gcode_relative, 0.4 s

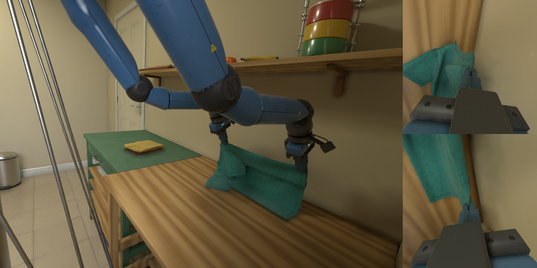R 725 -220 174, 47 2 -88, 88 5 47, 3. L 705 161 175, 47 2 -88, 88 4 47, 4. Base. Camera 66 -513 397, 58 79 -21, 82 -57 8

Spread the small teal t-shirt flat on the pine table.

T1 G91 G1 X-16.6 Y-0.6 Z-18.3 A0.0 B0.0 C0.0 S1.9
T2 G91 G1 X-16.7 Y-0.8 Z-18.8 A-0.1 B-0.4 C0.4 S0.0
